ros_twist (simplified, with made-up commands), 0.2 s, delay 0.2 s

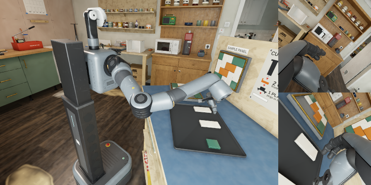R 357 -673 89, 33 -19 -92, 82 54 18, 58, tips 17 10 124, 27 84 125, 6 84 125, -13 40 67. L 493 277 251, 67 -73 -15, -74 -67 -7, 96, tips 17 13 122, 29 -106 123, 6 -107 125, -18 -107 121. Base. Camera -432 -787 509, 68 58 -45, 66 -75 2

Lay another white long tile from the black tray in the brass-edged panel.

right_twist: {linear: {x: -0.065, y: -0.023, z: -0.067}, angular: {x: 0.34, y: 0.56, z: 0.04}}
right_gripper: {position: 0.057}
right_thumb: {thumb_x: 0.000, thumb_y: 0.000, thumb_z: 0.000}
right_index: {index_x: 0.000, index_y: 0.000, index_z: 0.000}
right_middle: {middle_x: 0.000, middle_y: 0.000, middle_z: 0.000}
right_ring: {ring_x: 0.000, ring_y: 0.000, ring_z: 0.000}
left_twist: {linear: {x: 0.000, y: 0.000, z: 0.000}, angular: {x: 0.00, y: 0.00, z: 0.00}}
left_gripper: {position: 0.096}
left_thumb: {thumb_x: 0.000, thumb_y: 0.000, thumb_z: 0.000}
left_index: {index_x: 0.000, index_y: 0.000, index_z: 0.000}
left_middle: {middle_x: 0.000, middle_y: 0.000, middle_z: 0.000}
left_ring: {ring_x: 0.000, ring_y: 0.000, ring_z: 0.000}
cmd_vel: {linear: {x: 0.000, y: 0.000}, angular: {z: 0.00}}
